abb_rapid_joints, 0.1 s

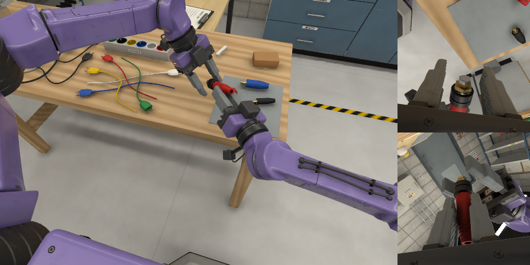R joints 65 35 95 120 -36 50 -86, 523 76 186, 76 65 3, -63 72 30, 20. L joints 114 40 65 85 112 79 64, 566 118 166, -1 -50 -87, 80 -52 29, 46. Torso joints 672. Camera 120 20 575, 56 16 -81, 28 -96 0
T_ROB_R: MoveAbsJ [65.0,35.3,95.1,120.1,-35.9,49.8,-86.4], vmax, fine, tool0;
T_ROB_R: g_MoveTo 20.4;
T_ROB_L: MoveAbsJ [114.5,40.2,65.4,84.7,112.4,78.5,63.9], vmax, fine, tool0;
T_ROB_L: g_MoveTo 45.9;
Set_torso [672.3];

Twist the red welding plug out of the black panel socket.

T_ROB_R: MoveAbsJ [64.8,36.9,95.1,119.2,-37.4,43.3,-87.4], vmax, fine, tool0;
T_ROB_R: g_MoveTo 0.0;
T_ROB_L: MoveAbsJ [115.6,38.8,64.5,84.6,111.0,79.6,64.4], vmax, fine, tool0;
Set_torso [673.2];
